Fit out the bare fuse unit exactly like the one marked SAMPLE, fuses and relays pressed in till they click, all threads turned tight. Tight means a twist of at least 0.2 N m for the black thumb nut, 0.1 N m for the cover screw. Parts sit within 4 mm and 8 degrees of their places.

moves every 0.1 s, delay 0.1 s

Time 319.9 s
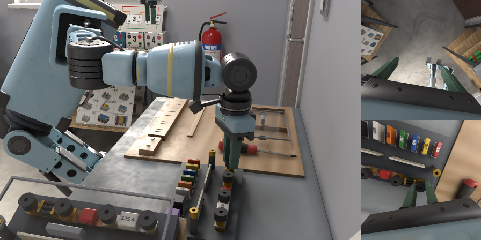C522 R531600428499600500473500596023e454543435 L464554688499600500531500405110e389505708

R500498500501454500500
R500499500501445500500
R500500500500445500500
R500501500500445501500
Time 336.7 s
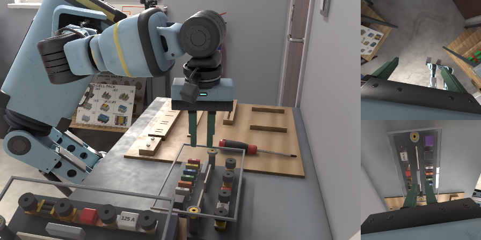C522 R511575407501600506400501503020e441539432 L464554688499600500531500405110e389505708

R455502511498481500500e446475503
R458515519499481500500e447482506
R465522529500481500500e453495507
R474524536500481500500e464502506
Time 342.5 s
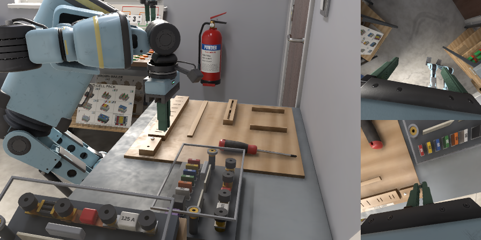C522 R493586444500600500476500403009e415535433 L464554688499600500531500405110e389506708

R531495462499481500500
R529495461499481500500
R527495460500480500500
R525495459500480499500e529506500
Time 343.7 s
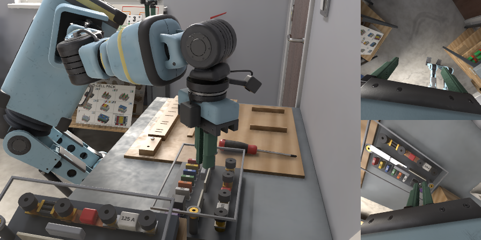C522 R513579389500600502558501419009e452540434 L464554688499600500531500405110e389505708

R488523472498484500500
R494524484499490500500
R498520494
R500512499
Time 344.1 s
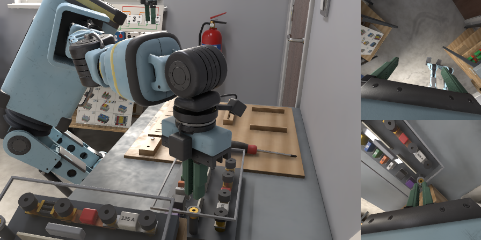C522 R509588379500600501573500431009e457542436 L464554688499600500531500405110e389505708

hold
hold
hold
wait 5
R499501500
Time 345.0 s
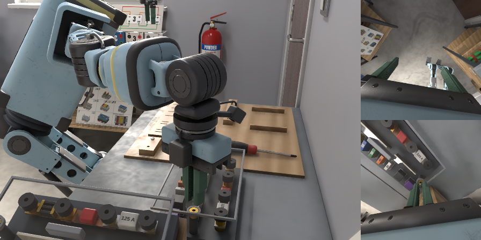C522 R509590379500600500573500431009e457542436 L464554688499600500531500405110e389505708

R499502499499500500500
R499503499
R500503500
R500502500
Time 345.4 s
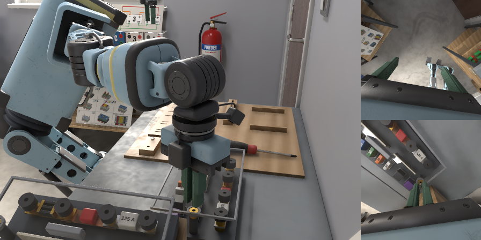C522 R508591379500600500573499431009e455542435 L464554688499600500531500405110e389505708

R500502500
R500503500
R500503500
R500503500
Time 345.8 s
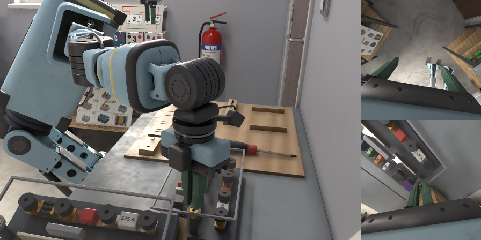C522 R508592379500600500573499431009e455542435 L464554688499600500531500405110e389505708

R500502500
R500502500
R500502500
R500503500
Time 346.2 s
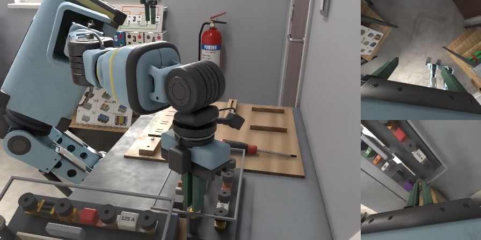C522 R508593379500600500573499431009e455542435 L464554688499600500531500405110e389505708

R500503500
R500502500
R500500500
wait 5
R500500500500522500495
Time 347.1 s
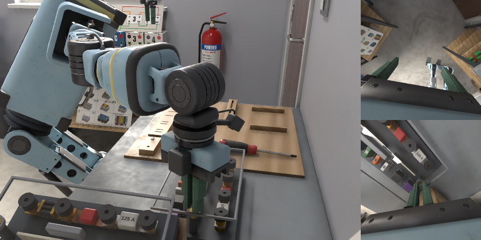C522 R508594379500600500573499431009e455542435 L464554688499600500531500405110e389505708

R500500500500544500500
R500500500500553500500
R500500500501553499500
R500500500501553499500
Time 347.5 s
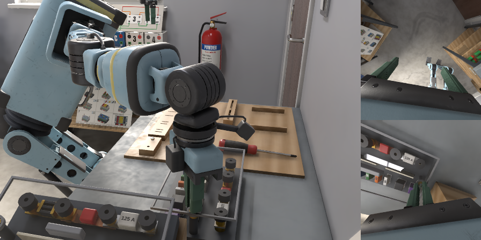C522 R508594379500600499529500404009e455542435 L464554688499600500531500405110e389505708

R500500500500554500500
R500500499500554500500
R500500499500553499500
R500500499500553499500
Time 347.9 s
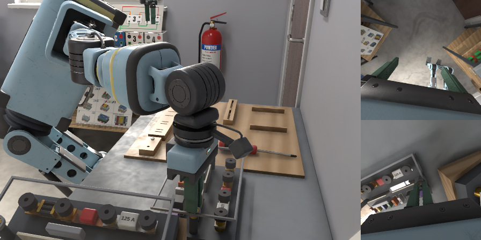C522 R508594379500600500451500413009e455541435 L464554688499600500531500405110e389505708

R500500499500554499500
R500500499500554499500e500504499
R500500499501554499500 Le500500500
R500499499501554499500e500502499
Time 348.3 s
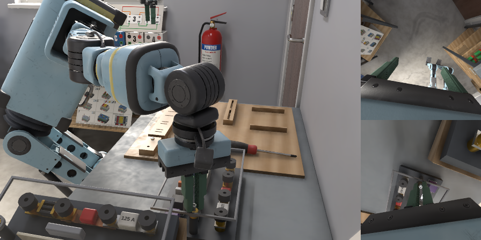C522 R508594379501600500403501474009e455541435 L464554688499600500531500405110e389506708

R500499499500553500500
R500499499500553500500
R499499499500554500500
R499499499500554500500
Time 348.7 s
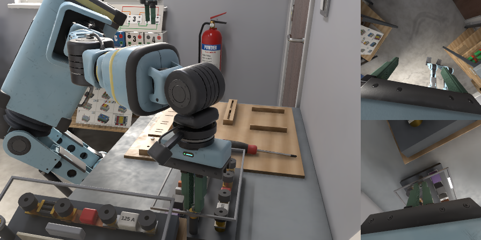C522 R509594379501600500414501551009e455542435 L464554688499600500531500405110e389506708

R499499499500554500500
R499499499500554500500
R499499499500553500500
R499499499500553499500
